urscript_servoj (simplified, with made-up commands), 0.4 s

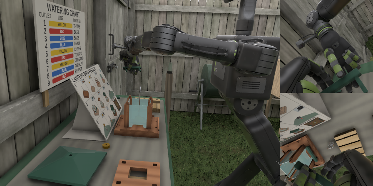R joints 103 48 -112 59 147 -97 75, 498 -252 1088, -41 90 -14, 5 -13 -99, 30, tips 15 24 125, 24 69 125, 6 69 125, -10 40 66, -21 39 60. L joints 99 2 -100 74 87 -22 16, 536 -229 1094, 18 -38 -91, -39 82 -42, 9, tips 15 -34 124, 24 -58 125, 6 -58 125, -10 -43 56, -22 -41 51. Torso joints 450. Base. Camera 382 971 1271, 7 -96 -26, -100 -8 4
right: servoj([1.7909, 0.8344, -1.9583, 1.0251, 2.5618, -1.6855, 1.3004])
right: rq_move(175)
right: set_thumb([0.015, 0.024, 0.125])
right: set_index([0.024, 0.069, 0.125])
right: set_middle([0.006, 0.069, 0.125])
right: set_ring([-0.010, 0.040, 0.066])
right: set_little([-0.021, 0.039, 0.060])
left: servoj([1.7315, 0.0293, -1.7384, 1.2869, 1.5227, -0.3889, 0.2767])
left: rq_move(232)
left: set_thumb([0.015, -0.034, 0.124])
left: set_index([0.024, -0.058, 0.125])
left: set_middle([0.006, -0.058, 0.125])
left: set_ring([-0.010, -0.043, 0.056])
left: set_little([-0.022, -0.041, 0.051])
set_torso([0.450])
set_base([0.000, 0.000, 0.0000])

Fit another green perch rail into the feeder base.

right: rq_move(216)
right: set_thumb([0.015, 0.033, 0.125])
right: set_index([0.024, 0.062, 0.125])
right: set_middle([0.006, 0.061, 0.125])
left: servoj([1.7320, 0.0299, -1.7386, 1.2880, 1.5218, -0.3887, 0.2780])
left: rq_move(255)
left: set_thumb([0.017, -0.053, 0.117])
left: set_index([0.022, -0.049, 0.122])
left: set_middle([0.005, -0.049, 0.121])
left: set_little([-0.021, -0.041, 0.051])
set_base([0.000, 0.000, -0.0001])
